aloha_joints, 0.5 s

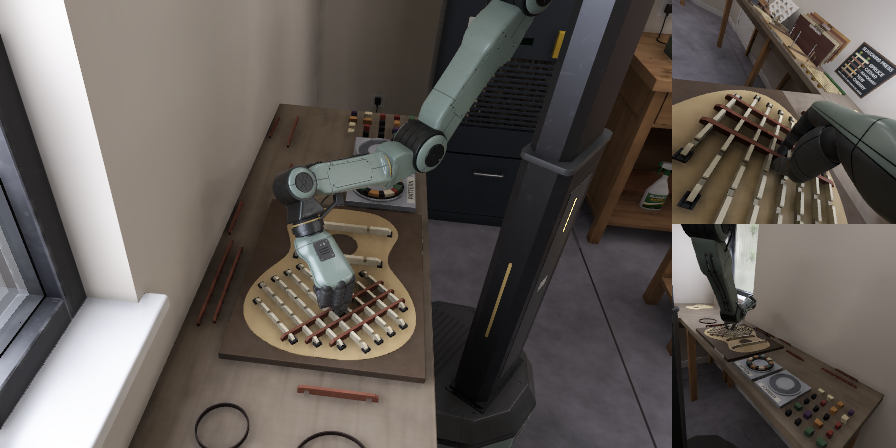R joints -78 31 67 40 -94 -81, 66 592 40, -6 1 -100, -96 29 6, 0, tips 20 44 148, 22 69 150, 8 54 75, -14 51 68. Torso joints 723. Base. Camera -423 1206 865, 50 -61 -61, -75 -66 5
[-1.359, 0.542, 1.178, 0.707, -1.637, -1.408, 0.00, 0.020, 0.044, 0.148, 0.022, 0.069, 0.150, 0.008, 0.054, 0.075, -0.014, 0.051, 0.068, 0.723, 0.000, 0.000, 0.000]

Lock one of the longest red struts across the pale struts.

[-1.359, 0.543, 1.188, 0.707, -1.645, -1.401, 0.04, 0.020, 0.040, 0.149, 0.022, 0.071, 0.150, 0.008, 0.054, 0.075, -0.014, 0.051, 0.068, 0.723, 0.000, 0.000, 0.000]
